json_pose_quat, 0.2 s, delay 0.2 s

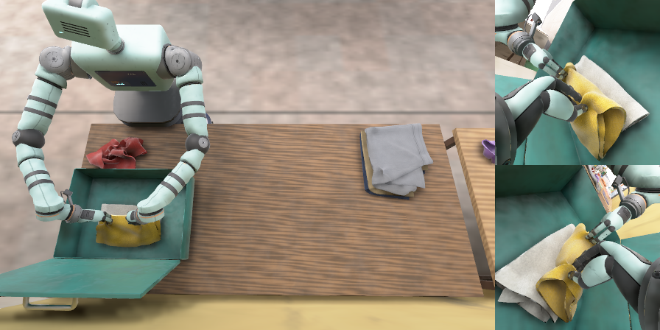R 645 -79 89, 16 0 -99, 2 100 1, 3, tips 14 34 102, 17 50 105, 5 49 105. L 645 61 89, 16 0 -99, 2 100 0, 1, tips 17 -36 103, 18 -51 106, 1 -47 105. Base. Camera 778 485 1135, -33 -1 -94, -1 100 -1
{"right": {"position": [0.645, -0.079, 0.089], "rotation": [0.078, 0.009, 0.997, 0.002], "gripper": 0.003, "thumb": [0.014, 0.034, 0.102], "index": [0.017, 0.050, 0.105], "middle": [0.005, 0.049, 0.105]}, "left": {"position": [0.645, 0.061, 0.089], "rotation": [0.079, 0.008, 0.997, -0.001], "gripper": 0.001, "thumb": [0.017, -0.036, 0.103], "index": [0.018, -0.051, 0.106], "middle": [0.001, -0.047, 0.105]}, "base": [0.000, 0.000, 0.000]}

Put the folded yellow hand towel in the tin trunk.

{"right": {"position": [0.625, -0.080, 0.069], "rotation": [0.056, 0.009, 0.998, 0.002], "gripper": 0.000, "thumb": [0.017, 0.061, 0.087], "index": [0.017, 0.028, 0.094], "middle": [0.004, 0.039, 0.099]}, "left": {"position": [0.625, 0.062, 0.069], "rotation": [0.058, 0.008, 0.998, -0.002], "gripper": 0.000, "thumb": [0.018, -0.063, 0.086], "index": [0.016, -0.026, 0.094], "middle": [0.004, -0.035, 0.100]}}
